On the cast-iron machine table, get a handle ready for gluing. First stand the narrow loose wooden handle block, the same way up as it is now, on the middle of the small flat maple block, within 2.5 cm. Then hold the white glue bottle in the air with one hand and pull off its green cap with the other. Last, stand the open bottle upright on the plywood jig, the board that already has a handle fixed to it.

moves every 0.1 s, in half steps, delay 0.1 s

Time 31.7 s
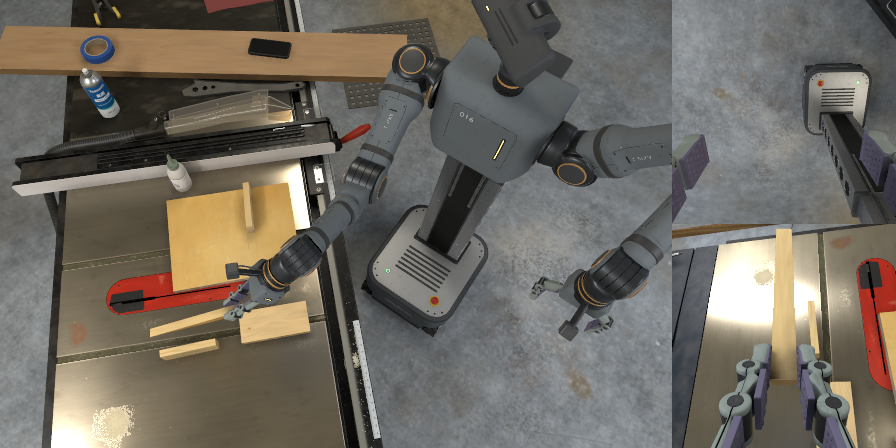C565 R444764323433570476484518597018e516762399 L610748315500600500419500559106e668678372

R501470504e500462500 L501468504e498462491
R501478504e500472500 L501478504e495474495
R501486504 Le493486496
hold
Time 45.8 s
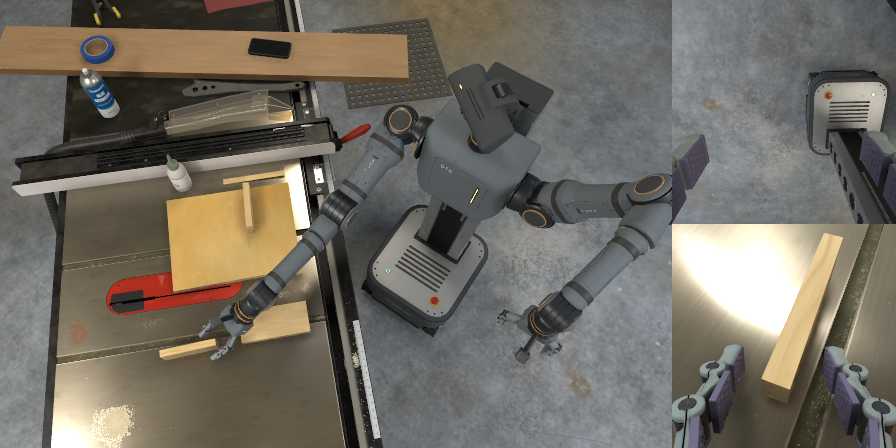C565 R412857322433562459448500585060e502823409 L610808315500600500419500559106e668738372

hold
hold
R503498505500500500460
R503498505500500500460
R503498505500500500460
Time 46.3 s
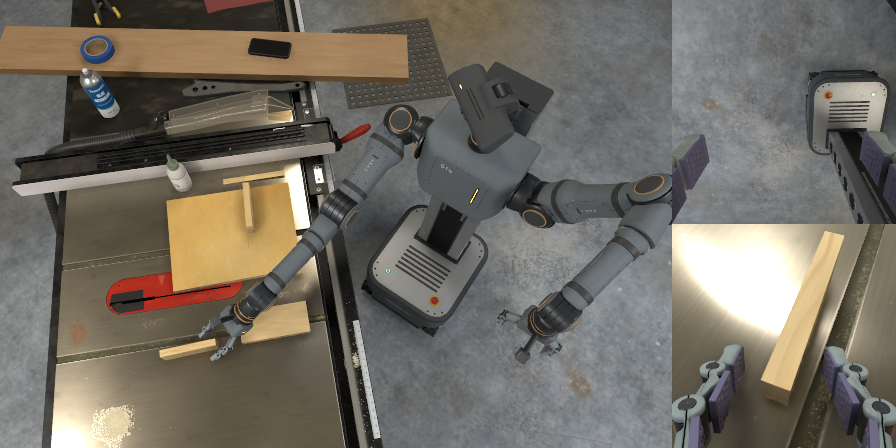C565 R412857322433562459448500585058e502822409 L610808315500600500419500559106e668738372

hold
R501498504500500500460
R501498504500500500468
hold
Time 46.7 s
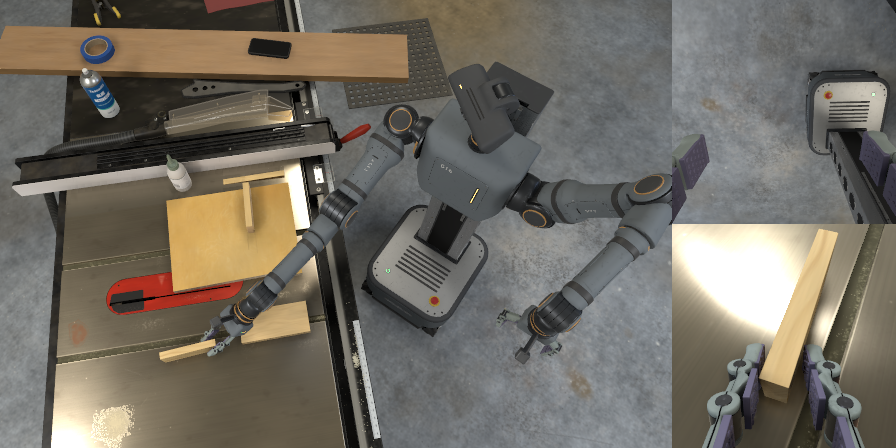C565 R412857322433562459448500585019e502822409 L610808315500600500419500559106e668738372

hold
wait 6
R503496505
R502496507
hold
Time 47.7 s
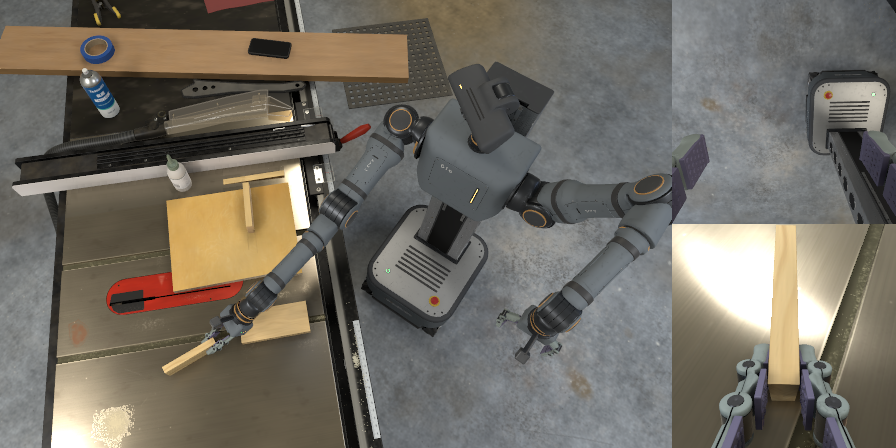C565 R412857322433562459448500585018e502823409 L610808315500600500419500559106e668738372

hold
hold
R509486504
R519476505498498501500
